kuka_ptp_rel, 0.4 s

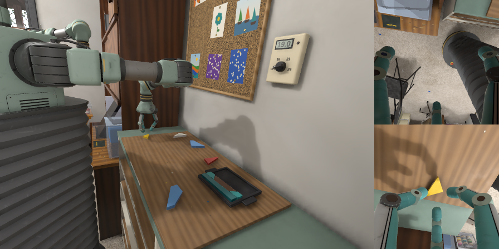R joints 91 38 -103 107 -121 93 95, 476 -178 66, 0 0 -100, -58 81 0, 38, tips 0 -26 147, 24 14 146, -23 14 147. L joints 109 41 -82 113 -114 128 -60, 417 177 295, 0 0 -100, 0 -100 0, 142, tips 0 82 147, 71 -41 147, -71 -41 147. Torso joints 398. Base. Camera -256 -720 374, 88 37 -29, 41 -91 8

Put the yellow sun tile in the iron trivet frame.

R: PTP_REL {A1 -2.69, A2 -0.24, A3 -0.48, A4 -0.90, A5 -1.73, A6 -1.96, A7 0.76}
R: GRIP(29.0)
R: SET_thumb({thumb_x 0.0, thumb_y 2.5, thumb_z 0.0})
R: SET_index({index_x -3.3, index_y -1.6, index_z 0.0})
R: SET_middle({middle_x 1.9, middle_y -1.7, middle_z 0.0})
L: PTP_REL {A1 0.01, A2 0.03, A3 0.02, A4 0.06, A5 0.01, A6 0.00, A7 0.03}
